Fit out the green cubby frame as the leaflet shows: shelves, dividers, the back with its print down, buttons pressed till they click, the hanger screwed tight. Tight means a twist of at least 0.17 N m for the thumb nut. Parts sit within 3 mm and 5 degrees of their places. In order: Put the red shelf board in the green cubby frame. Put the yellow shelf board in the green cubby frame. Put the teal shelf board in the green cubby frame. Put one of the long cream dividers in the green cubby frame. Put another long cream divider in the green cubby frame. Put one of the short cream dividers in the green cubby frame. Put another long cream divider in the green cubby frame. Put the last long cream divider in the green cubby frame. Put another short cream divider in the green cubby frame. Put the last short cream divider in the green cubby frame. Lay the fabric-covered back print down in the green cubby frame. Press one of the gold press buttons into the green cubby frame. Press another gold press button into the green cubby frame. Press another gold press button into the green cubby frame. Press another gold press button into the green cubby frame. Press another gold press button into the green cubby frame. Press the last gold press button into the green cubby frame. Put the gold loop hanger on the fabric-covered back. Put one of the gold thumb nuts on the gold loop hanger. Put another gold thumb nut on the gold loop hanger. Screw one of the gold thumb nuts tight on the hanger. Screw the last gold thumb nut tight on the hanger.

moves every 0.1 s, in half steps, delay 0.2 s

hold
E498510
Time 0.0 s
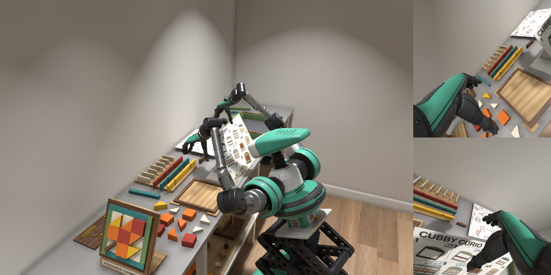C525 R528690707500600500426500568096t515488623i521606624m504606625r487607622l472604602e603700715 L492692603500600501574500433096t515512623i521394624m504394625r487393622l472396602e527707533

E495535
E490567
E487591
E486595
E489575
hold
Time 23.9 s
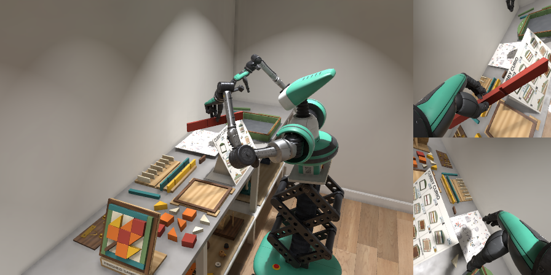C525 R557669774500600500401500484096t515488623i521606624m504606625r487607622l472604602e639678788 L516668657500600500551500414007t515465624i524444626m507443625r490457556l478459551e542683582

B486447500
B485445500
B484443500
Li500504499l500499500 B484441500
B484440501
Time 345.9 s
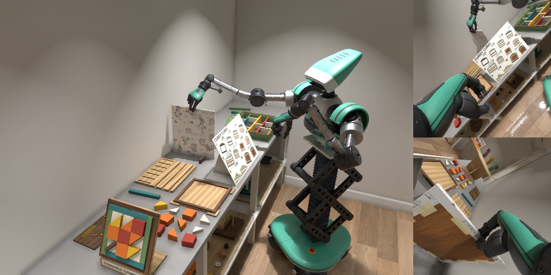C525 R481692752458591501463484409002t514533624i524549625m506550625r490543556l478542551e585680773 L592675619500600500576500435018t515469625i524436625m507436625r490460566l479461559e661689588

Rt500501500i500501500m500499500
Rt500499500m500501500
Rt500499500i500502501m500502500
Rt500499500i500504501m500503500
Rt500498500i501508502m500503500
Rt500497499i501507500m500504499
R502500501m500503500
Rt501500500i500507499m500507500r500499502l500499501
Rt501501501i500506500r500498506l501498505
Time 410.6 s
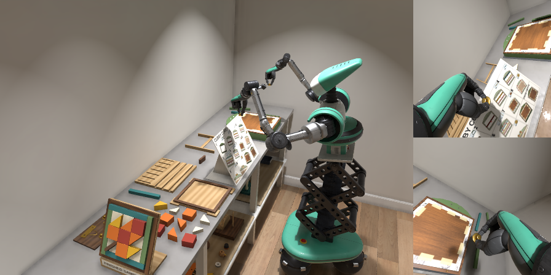C525 R624685871499600500419500559002t516534625i516558626m506544567r490542560l478541554e698698845 L555685721500600500552500414002t515466625i516443626m506455563r490457556l478458551e594698648

B490450500
B491453500
B491455500
B492457500
B492460500
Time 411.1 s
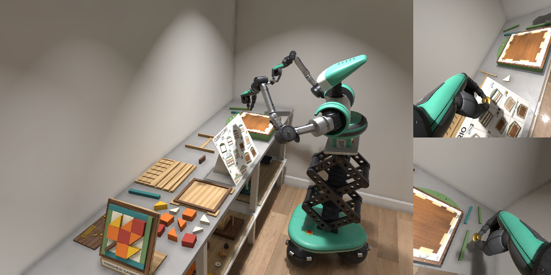C525 R639685892499600500419500559002t516534625i516558626m506544567r490542560l478541554e714698866 L570685742500600500552500414002t515466625i516443626m506455563r490457556l478458551e609698670

B492464500
Li502512496 B493467500
B494470500
B495473500
B495477500
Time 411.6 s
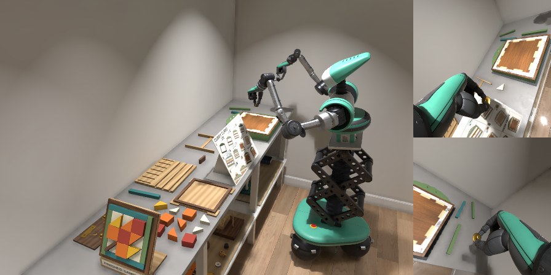C525 R651685907499600500419499559002t516534625i516558626m506544567r490542560l478541554e726698882 L582685757500600500552500414002t515466625i516443626m506455563r490457556l478458551e621698686

B496480500
B497484499
B498487500
B498491500
B499495500
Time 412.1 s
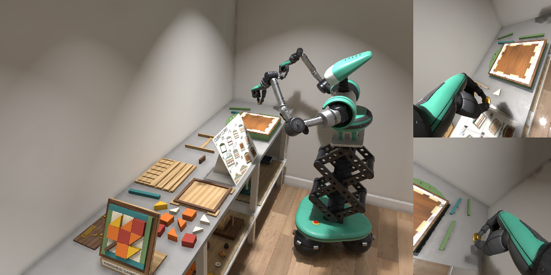C525 R657685916499600500419500559002t516534625i516558626m506544567r490542560l478541554e733698892 L588685766500600500551500414002t515466625i516442626m506455563r490457556l478458551e628698696

hold
hold
hold
hold
hold
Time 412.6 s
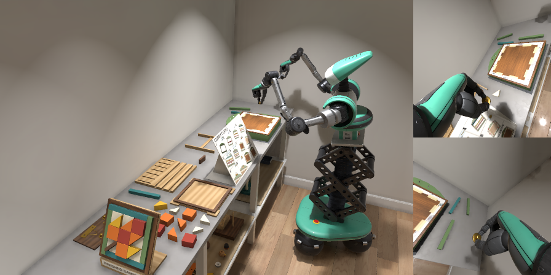C525 R658685917499600500419500559002t516534625i516558626m506544567r490542560l478541554e735698894 L589685767500600500551500414002t515466625i516442626m506455563r490457556l478458551e629698698

R497506488500498500500e510498502
R490514469500496500500e517496503
R479528443500490500500e513506500
R471540425500486500500
R466550410500486500500
